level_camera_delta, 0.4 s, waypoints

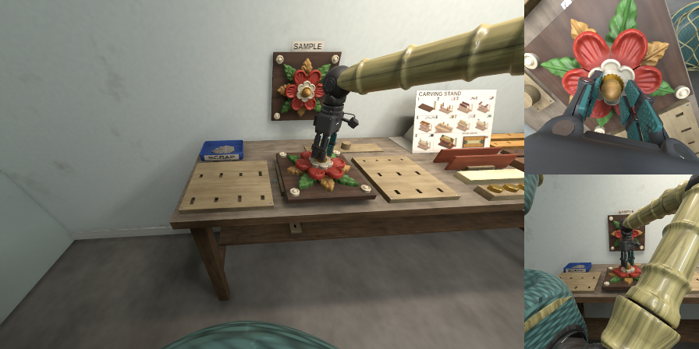R 222 323 564, 1 100 0, -72 1 -70, 40. Camera 406, 0 60 80, 100 0 0

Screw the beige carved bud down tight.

R500502500500397501500
